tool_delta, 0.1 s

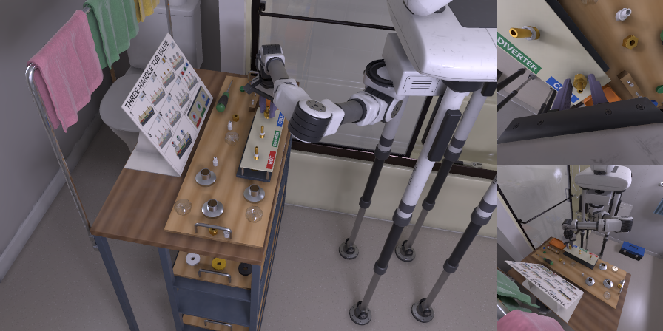R 81 1003 1225, 0 100 1, -76 0 65, 31. Camera 1096, 1 72 69, 100 -2 0

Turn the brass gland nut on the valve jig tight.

R500500500500500499494
